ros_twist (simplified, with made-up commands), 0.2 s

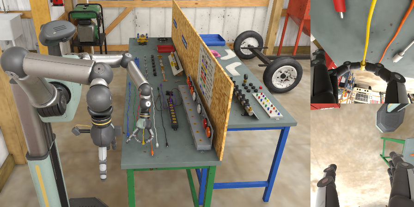R 340 -592 435, 0 0 -100, 0 100 0, 126, tips 0 -75 145, 23 74 147, 0 74 147, -23 74 147. L 469 14 36, -9 -48 -87, 99 -1 -10, 8, tips 0 15 128, 23 -92 138, 0 -10 131, -23 -93 137. Base. Camera 460 -1316 1057, 5 87 -49, 100 -6 0

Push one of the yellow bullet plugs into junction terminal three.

right_twist: {linear: {x: 0.000, y: 0.000, z: 0.000}, angular: {x: 0.00, y: 0.00, z: 0.00}}
right_gripper: {position: 0.126}
right_thumb: {thumb_x: 0.000, thumb_y: 0.000, thumb_z: 0.000}
right_index: {index_x: 0.000, index_y: 0.000, index_z: 0.000}
right_middle: {middle_x: 0.000, middle_y: 0.000, middle_z: 0.000}
right_ring: {ring_x: 0.000, ring_y: 0.000, ring_z: 0.000}
left_twist: {linear: {x: -0.001, y: 0.003, z: 0.079}, angular: {x: 0.00, y: 0.00, z: 0.00}}
left_gripper: {position: 0.000}
left_thumb: {thumb_x: 0.000, thumb_y: 0.000, thumb_z: 0.000}
left_index: {index_x: 0.000, index_y: 0.020, index_z: 0.012}
left_middle: {middle_x: 0.000, middle_y: -0.005, middle_z: 0.004}
left_ring: {ring_x: 0.000, ring_y: 0.017, ring_z: 0.009}
cmd_vel: {linear: {x: 0.000, y: 0.000}, angular: {z: 0.00}}
